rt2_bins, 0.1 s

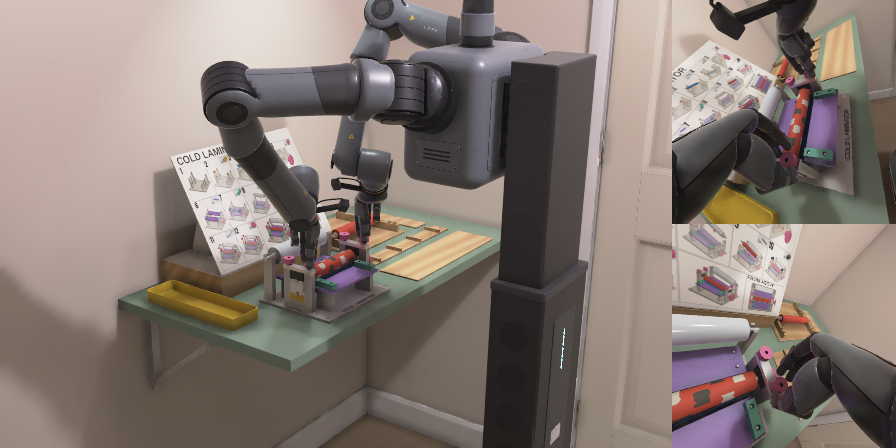R 388 -121 130, 1 0 -100, 62 -78 1, 24, tips 17 26 123, 25 66 124, 6 67 124, -13 42 57. L 388 89 129, 0 1 -100, -63 78 0, 25, tips 17 -26 124, 25 -68 125, 6 -67 124, -14 -42 57. Base. Camera -740 1518 799, 56 -77 -31, -80 -59 0

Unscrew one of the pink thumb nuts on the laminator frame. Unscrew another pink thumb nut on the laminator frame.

0 128 127 128 128 128 85 169 128 129 128 128 128 128 128 129 128 128 128 128 128 128 129 127 128 86 170 128 127 129 128 128 128 128 128 128 128 128 128 128 128 128
